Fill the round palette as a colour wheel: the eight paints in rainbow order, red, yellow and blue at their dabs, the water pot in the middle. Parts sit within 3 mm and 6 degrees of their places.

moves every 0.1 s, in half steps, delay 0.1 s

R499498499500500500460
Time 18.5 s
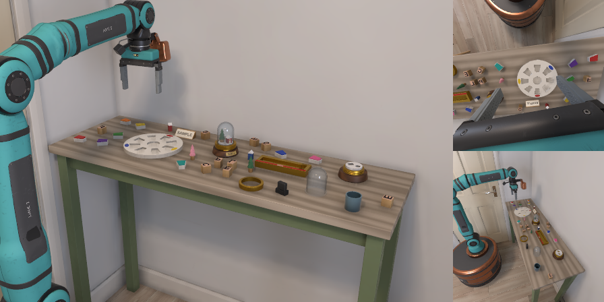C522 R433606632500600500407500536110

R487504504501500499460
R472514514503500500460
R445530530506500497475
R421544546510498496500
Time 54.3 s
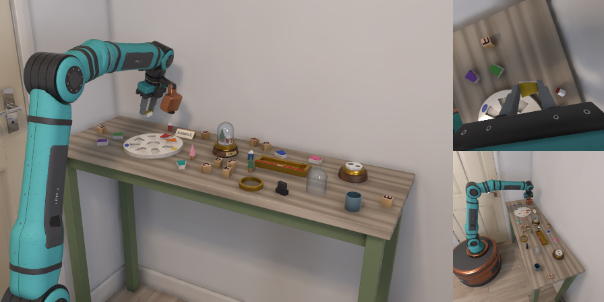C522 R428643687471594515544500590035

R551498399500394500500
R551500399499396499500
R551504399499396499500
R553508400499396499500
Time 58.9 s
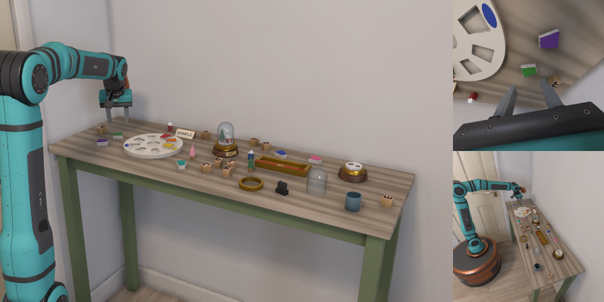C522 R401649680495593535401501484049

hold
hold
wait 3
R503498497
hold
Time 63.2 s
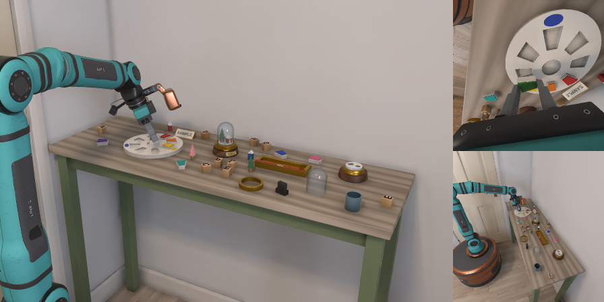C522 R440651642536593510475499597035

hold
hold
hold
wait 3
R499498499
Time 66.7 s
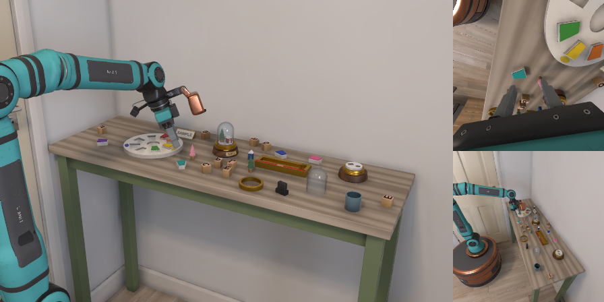C522 R463647618534594506484499599049

R510522484
hold
hold
hold
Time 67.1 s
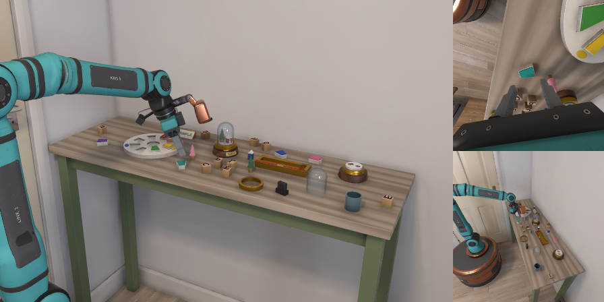C522 R465651615534594506484500599049

R499498499500502500500
hold
hold
hold
R500522500
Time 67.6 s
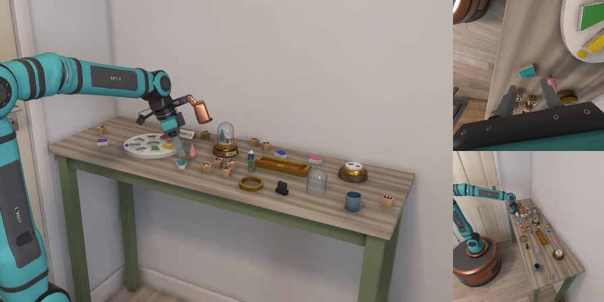C522 R465651615534594505485500599049

R500546500
R499558499
R499550499
R497528497
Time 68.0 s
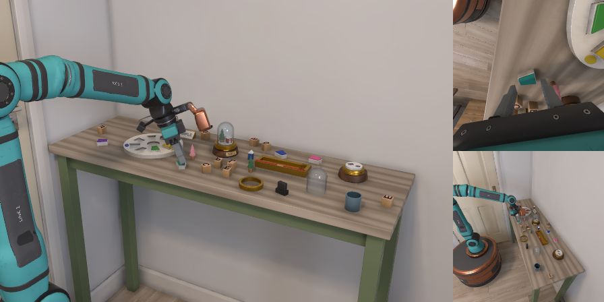C522 R465659615534594505485500599049

R499514499
R499502499
hold
hold
R499496499500500500479
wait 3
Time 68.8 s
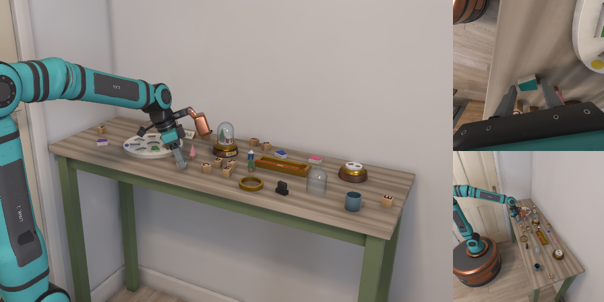C522 R465661615534594505485500599049

hold
hold
R500494497
R500476497
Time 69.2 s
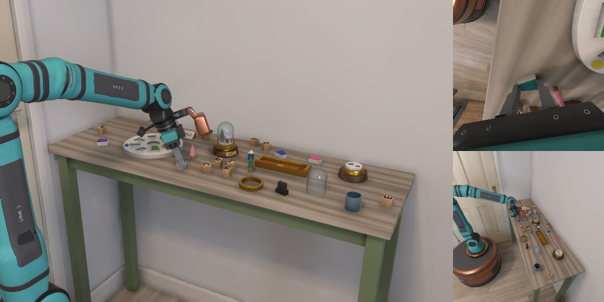C522 R465661615534594505485500599035

R497454500500496500504
R487430507500478500500
R478418514500454500500
R465424524500430500500
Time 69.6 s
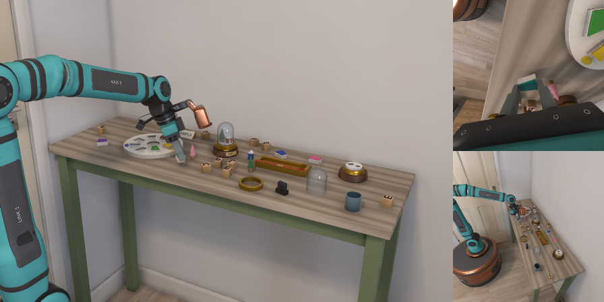C522 R464652617533594508475500597035

R457442530500416500500
R448462536503408500500
R445474539503404500500
R444482540503402500500
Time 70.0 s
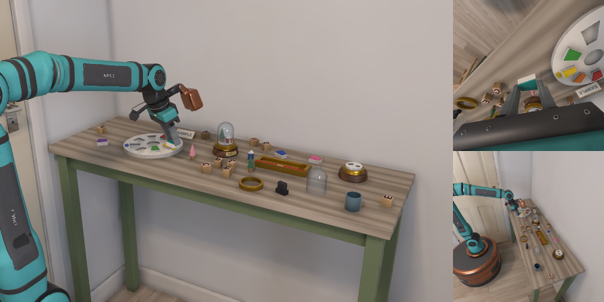C522 R456644622525594523430500572035

R444488540501402501500
R442494542501402501500
R441496540501402501500
R440498542501402501500
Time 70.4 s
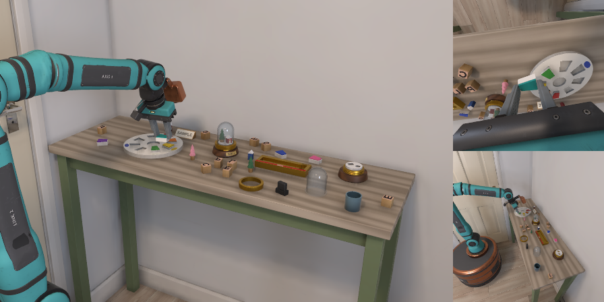C522 R447643629508594533403501523035

R441502540501402501500
R442506542500402503500
R442512542499402501500
R444516540499402501500
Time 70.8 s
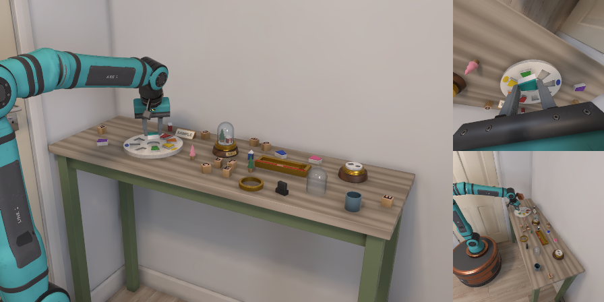C522 R437643636489594532406501466035

R445524539500404503500
R451534533500410503500
R459544527500420503500
R471546519499444501500
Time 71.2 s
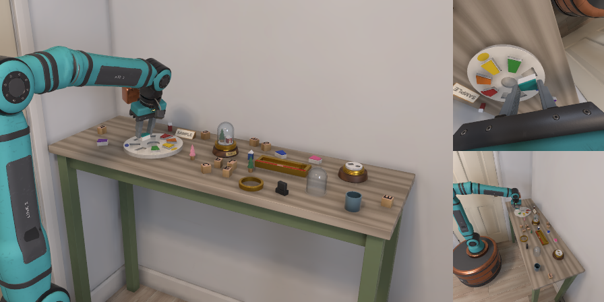C522 R429649642474594522436500423035

R482542510500470500500
R492528503
hold
R499502499500500500500
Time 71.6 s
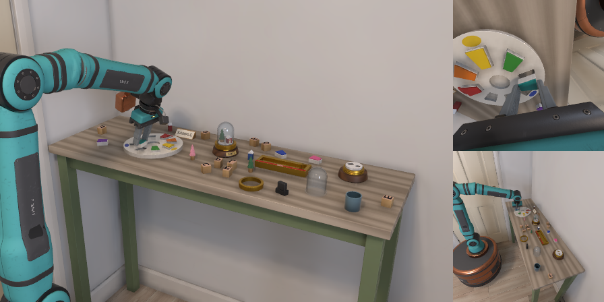C522 R427654644471594518447500415035

hold
hold
hold
R499504499
R500510500
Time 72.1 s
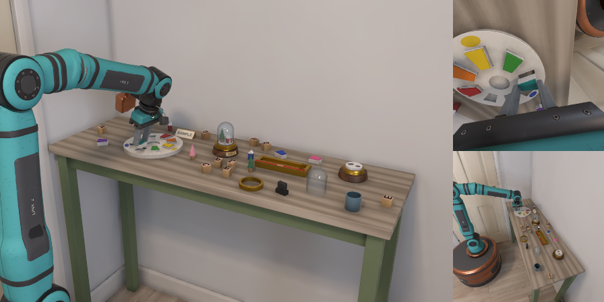C522 R427655644471594518447500415035

R500516500
R500516500
R499516499
R499514499
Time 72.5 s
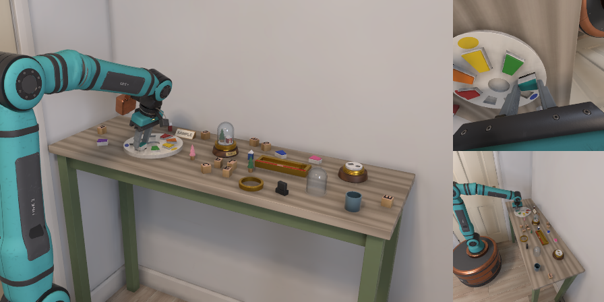C522 R427657644471594518447500415035

R499510499
hold
hold
hold
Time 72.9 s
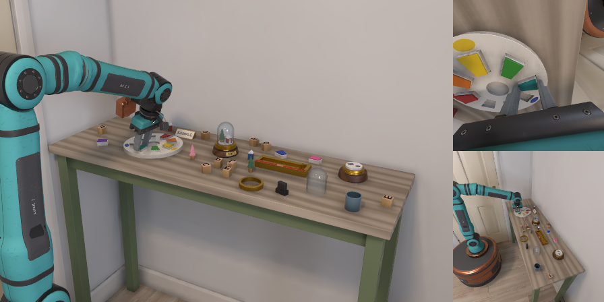C522 R427659644471594518447500415035

R499500499500500500514
hold
hold
hold
R500484497
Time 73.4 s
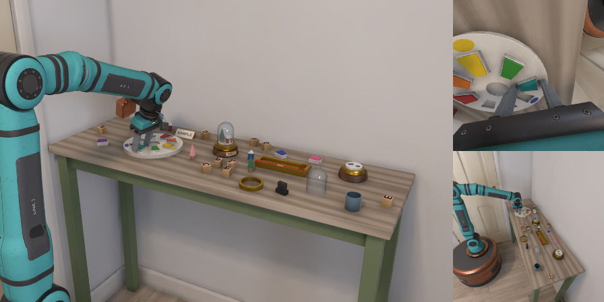C522 R427659644471594518447500415049

R500464497
R508432497500510500500
R523404497501526501500
R548390497501542501500
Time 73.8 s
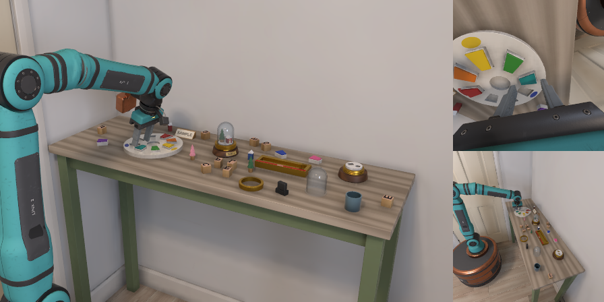C522 R427653644472594519445500417049

R575396495503554503500
R600416495503558503500
R620440494503562503500
R630460493503562500500
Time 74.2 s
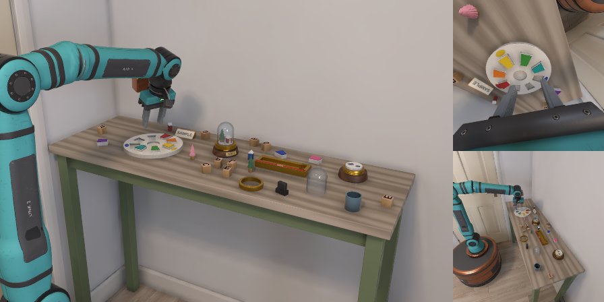C522 R443635643478593529419499441049

R637474491503562500500
R640484491503562500500
R643488491504562499500
R641492493504564499500
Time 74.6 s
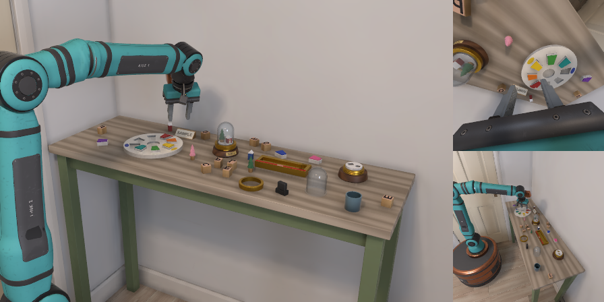C522 R466632642489593536404499473049

R641492493504564499500
R641492493504564499500
R644492493503564497500
R644492493503564497500
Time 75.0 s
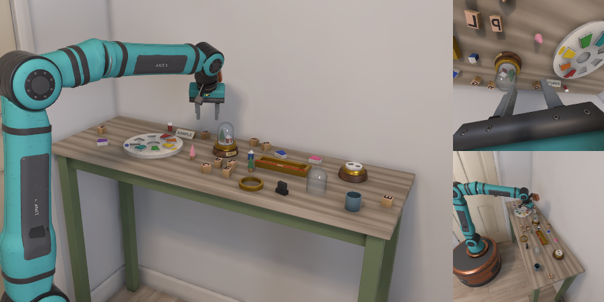C522 R491631642503592540401499511049

R643492494503564497500
R641492493503564497500
R641492493504564496500
R641498493503564494500
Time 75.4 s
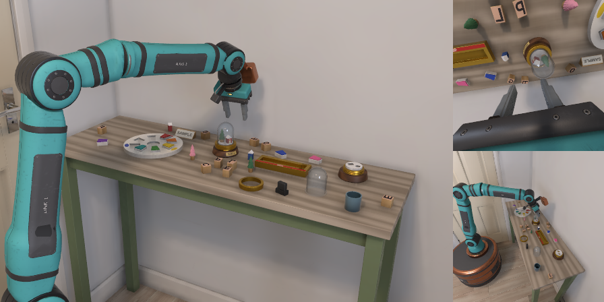C522 R515630641518591537411499546049

R640508494503562494500
R634528494501562496500
R626550494501562496500
R602572496501560496500
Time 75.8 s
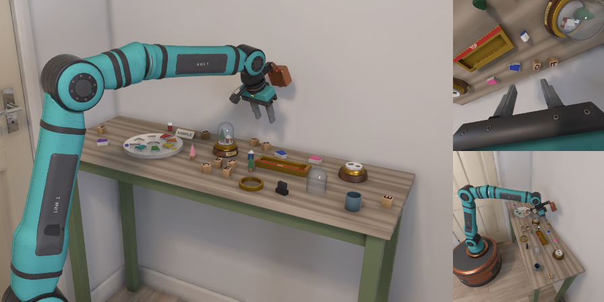C522 R538633640532590529434499575049

R572590498501552496500
R542588500501538496500
R520570500500522497500
R507546499
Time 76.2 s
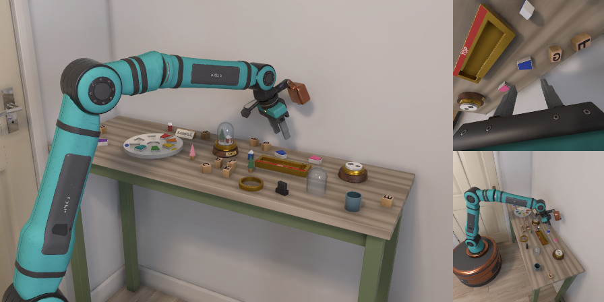C522 R548648640539590521454499589049

hold
hold
hold
hold
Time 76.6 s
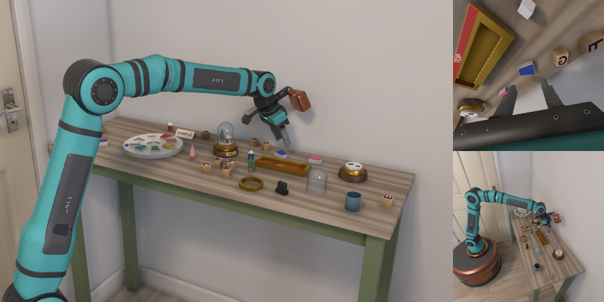C522 R549651640540590520455500590049

hold
hold
R496496499
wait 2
R497522500
R497546500500502500500
R497558500
R496548499
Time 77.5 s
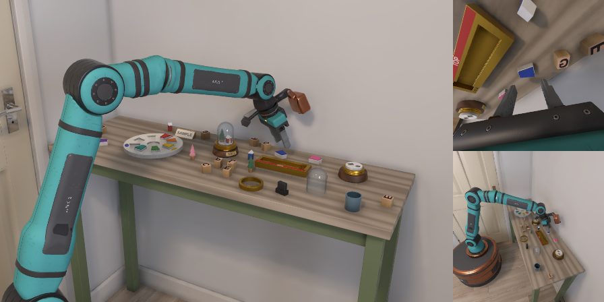C522 R548654640540590520456500590049

R496528499
hold
hold
hold
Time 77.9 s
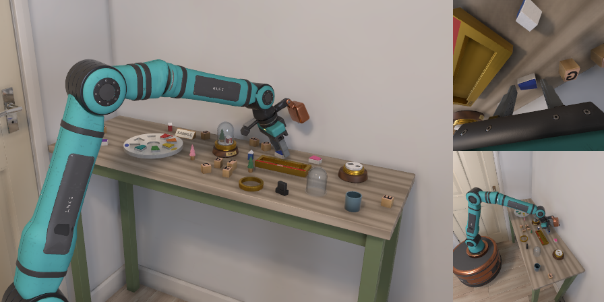C522 R548661640540590520456500590049

hold
R499496499500500497479
hold
hold
R497498500500500500500
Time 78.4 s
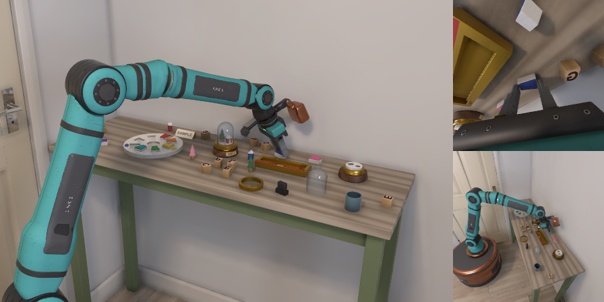C522 R548661640541589520456500590035

R497486500
R497462500
R493428499500496500504
R489394500500490500500
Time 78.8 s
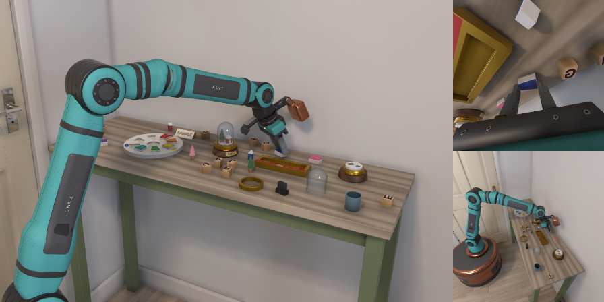C522 R548656640540589520456500590035

R473374502500480500500
R453370505500472500500
R427382507500466500500
R400406511500464500500
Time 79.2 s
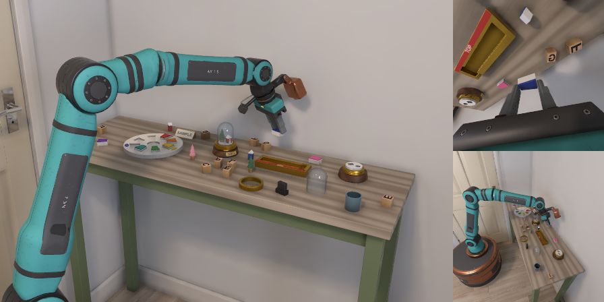C522 R542636640537589525444500583035

R379432513501462501500
R364460516501462501500
R359480516501462501500
R355494517500464500500
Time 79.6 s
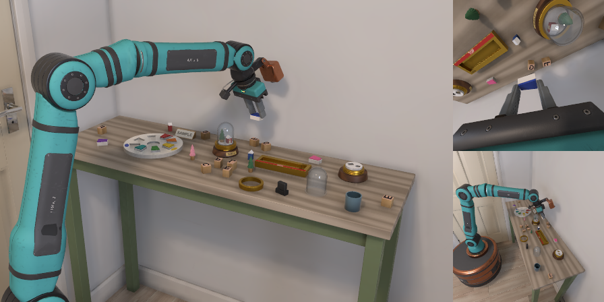C522 R521627643531589533427500568035

R355502517500464500500
R353504516500462500500
R353506516500462503500
R353506516500462503500
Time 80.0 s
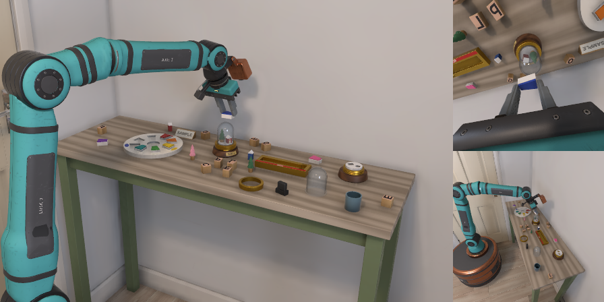C522 R496628646524589538414501551035

R355506517500462503500
R355506517501462501500
R353506516501462501500
R353506516501462501500
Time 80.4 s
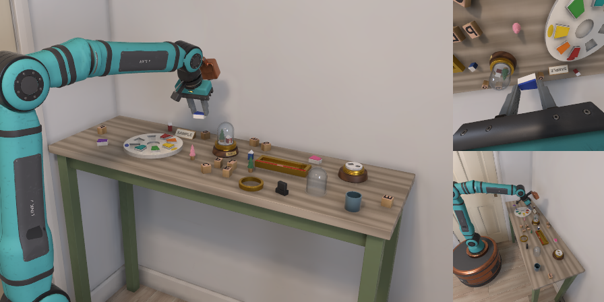C522 R472629648514589543405500531035

R353506516500462500500
R355508517499462501500
R355512517499464501500
R355522517500464503500
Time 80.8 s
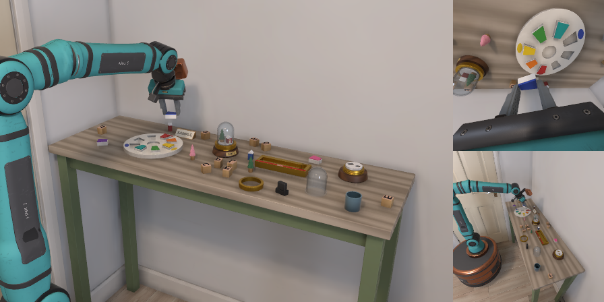C522 R448631651505590544400501510035

R362538516500462503500
R371558514501462501500
R395580513501464501500
R421594509501468501500
